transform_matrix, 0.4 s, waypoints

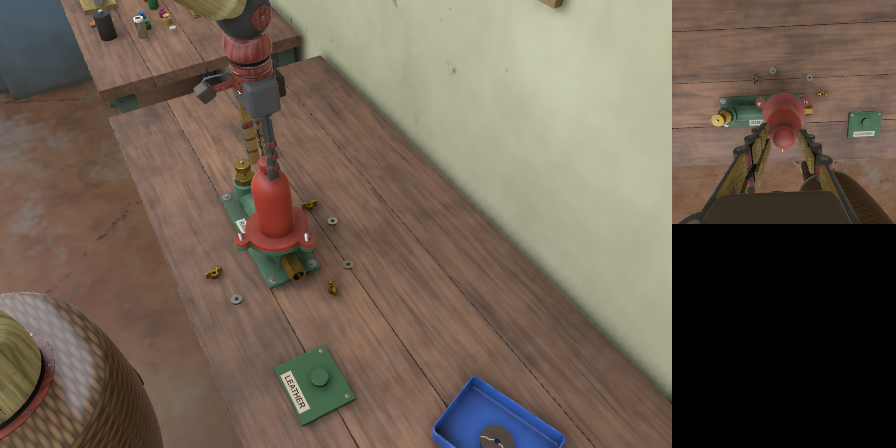R 575 30 260, 0 0 -100, -34 -94 0, 46. Camera 100 -603 902, 49 48 -72, 67 -74 -3
matrix: 0.939 -0.345 -0.004 0.575 -0.345 -0.939 0.000 0.030 -0.004 0.001 -1.000 0.260; gripper: 0.046

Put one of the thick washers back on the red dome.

matrix: 0.939 -0.345 0.004 0.608 -0.345 -0.939 0.000 0.027 0.003 -0.001 -1.000 0.303
